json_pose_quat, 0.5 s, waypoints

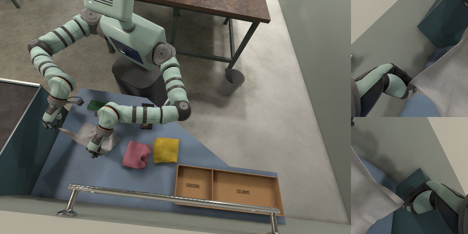R 663 -2 162, 25 -3 -97, 97 0 25, 0, tips 13 37 104, 18 48 105, 3 45 104. L 663 222 156, 25 5 -97, -97 0 -25, 0, tips 13 -35 103, 17 -45 105, 4 -43 104. Base. Camera 674 526 875, -43 -13 -90, -49 86 11
{"right": {"position": [0.663, -0.002, 0.162], "rotation": [0.098, 0.702, 0.701, 0.078], "gripper": 0.000, "thumb": [0.013, 0.037, 0.104], "index": [0.018, 0.048, 0.105], "middle": [0.003, 0.045, 0.104]}, "left": {"position": [0.663, 0.222, 0.156], "rotation": [0.105, -0.704, 0.699, -0.071], "gripper": 0.000, "thumb": [0.013, -0.035, 0.103], "index": [0.017, -0.045, 0.105], "middle": [0.004, -0.043, 0.104]}, "base": [0.000, 0.000, 0.000]}

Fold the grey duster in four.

{"right": {"position": [0.713, -0.001, 0.133], "rotation": [0.142, 0.704, 0.693, 0.068], "thumb": [0.014, 0.047, 0.100], "index": [0.017, 0.039, 0.102], "middle": [0.004, 0.042, 0.103]}, "left": {"position": [0.713, 0.223, 0.128], "rotation": [0.093, -0.698, 0.700, -0.115], "thumb": [0.014, -0.045, 0.100], "index": [0.017, -0.037, 0.102], "middle": [0.004, -0.041, 0.103]}}
